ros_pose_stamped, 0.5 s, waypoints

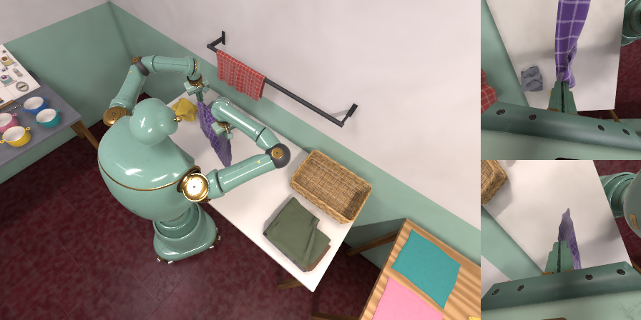R 351 -123 387, 14 -4 -99, -93 33 -14, 2. L 439 142 387, 11 -4 -99, -91 39 -12, 2. Base. Camera -155 -552 1288, 43 29 -86, 64 -77 6
right_pose: {position: {x: 0.3513, y: -0.1225, z: 0.3865}, orientation: {x: -0.575, y: 0.815, z: -0.058, w: 0.043}}
right_gripper: {position: 0.0022}
left_pose: {position: {x: 0.4388, y: 0.1420, z: 0.3867}, orientation: {x: -0.549, y: 0.834, z: -0.047, w: 0.034}}
left_gripper: {position: 0.0019}
base: {forward: 0.0000, left: 0.0000, turn_left: 0.000}

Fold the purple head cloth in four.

right_pose: {position: {x: 0.3341, y: -0.1252, z: 0.3916}, orientation: {x: -0.534, y: 0.842, z: -0.057, w: 0.040}}
right_gripper: {position: 0.0035}
left_pose: {position: {x: 0.4559, y: 0.1405, z: 0.3912}, orientation: {x: -0.537, y: 0.841, z: -0.055, w: 0.037}}
left_gripper: {position: 0.0000}
base: {forward: 0.0000, left: 0.0001, turn_left: 0.000}
